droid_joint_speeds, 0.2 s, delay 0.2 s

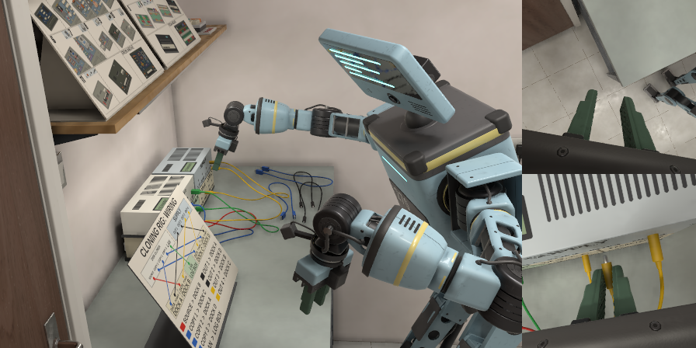R joints 89 69 -54 61 74 -76 5, 557 -670 126, 36 -11 -93, -29 -96 0, 10. L joints 104 76 -63 112 100 -92 -17, 450 373 224, 18 -23 -96, -80 -59 0, 29. Torso joints 441. Base. Camera 668 1359 900, -12 -92 -37, -99 15 -5

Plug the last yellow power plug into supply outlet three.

[0.14, -0.24, 0.01, -0.42, -0.09, -0.01, -0.20, 0.99, 0.00, -0.02, 0.00, -0.01, -0.01, -0.01, 0.00, 0.73, 0.000, 0.000, 0.000, 0.00]
